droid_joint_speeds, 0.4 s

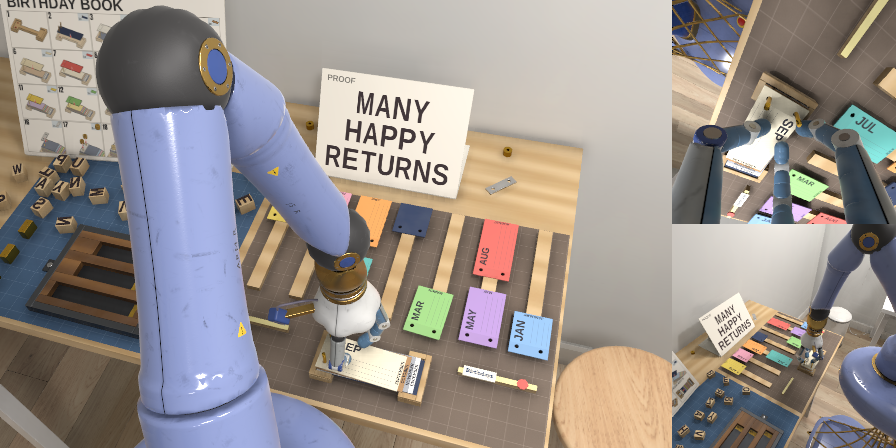R joints -26 37 -28 136 60 19 -56, 373 5 39, 1 0 -100, 100 0 1, 28, tips 0 -26 144, 18 14 147, -16 6 146. Torso joints 579. Base. Camera -57 -171 896, 58 24 -78, 30 -95 -7

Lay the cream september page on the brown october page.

[0.03, 0.00, 0.02, 0.00, 0.02, -0.01, -0.03, 0.82, 0.000, 0.000, 0.000, 0.004, 0.000, 0.002, 0.000, 0.000, 0.000, 0.000, 0.000, 0.000, 0.000]
